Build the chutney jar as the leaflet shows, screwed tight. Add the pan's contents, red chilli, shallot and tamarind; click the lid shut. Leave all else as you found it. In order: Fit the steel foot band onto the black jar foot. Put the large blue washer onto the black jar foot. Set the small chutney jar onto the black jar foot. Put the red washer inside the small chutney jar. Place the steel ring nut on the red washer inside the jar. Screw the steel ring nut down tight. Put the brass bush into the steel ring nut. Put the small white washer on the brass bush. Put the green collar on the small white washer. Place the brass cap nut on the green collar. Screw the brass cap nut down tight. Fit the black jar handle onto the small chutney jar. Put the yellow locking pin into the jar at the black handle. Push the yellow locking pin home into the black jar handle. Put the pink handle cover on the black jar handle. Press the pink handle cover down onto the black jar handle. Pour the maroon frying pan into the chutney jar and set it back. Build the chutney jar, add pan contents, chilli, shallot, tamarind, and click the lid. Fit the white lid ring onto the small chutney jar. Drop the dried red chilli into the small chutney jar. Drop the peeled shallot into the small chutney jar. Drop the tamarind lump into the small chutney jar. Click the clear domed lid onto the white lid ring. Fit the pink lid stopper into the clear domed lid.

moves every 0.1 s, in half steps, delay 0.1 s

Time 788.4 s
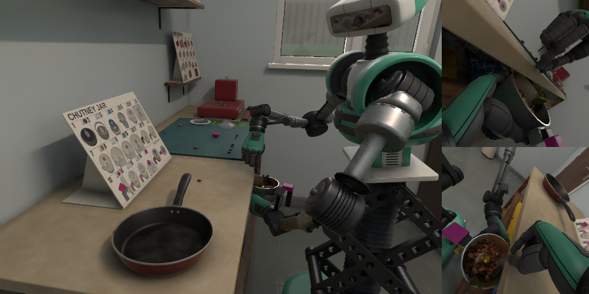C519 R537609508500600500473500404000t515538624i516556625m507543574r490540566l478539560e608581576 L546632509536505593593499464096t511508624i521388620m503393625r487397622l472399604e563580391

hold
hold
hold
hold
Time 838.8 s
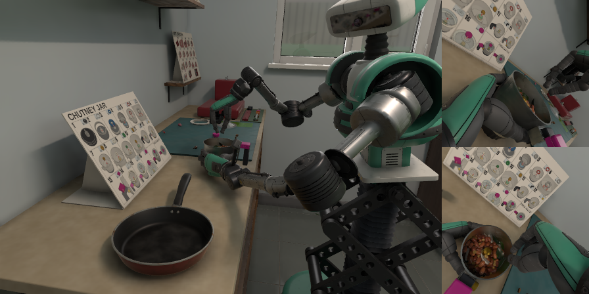C519 R502576521500600500400500509000t515538625i516556626m507544575r490540566l479539559e580569571 L504595511522504597597498478096t513508624i521389620m503394624r487397622l472399604e550565388

hold
hold
hold
hold
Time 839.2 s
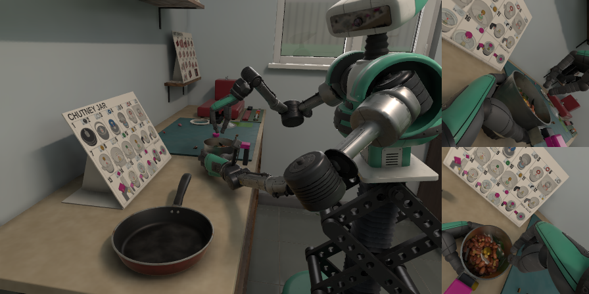C519 R502576521500600500400500509000t515538625i516556626m507544575r490540566l479539560e580569571 L504595511522504597597498478096t513508624i521389620m503394624r487397622l472399604e550565388

hold
hold
hold
hold
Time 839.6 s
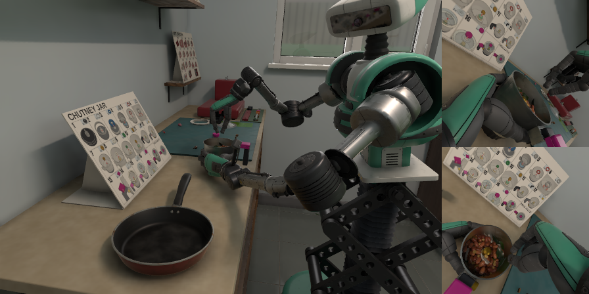C519 R502576521500600500400500509000t515538625i516556626m507544575r490540566l479539560e580569571 L504595511522504597598498478096t513508624i521389620m503394624r487397622l472399604e550565388

hold
hold
hold
hold
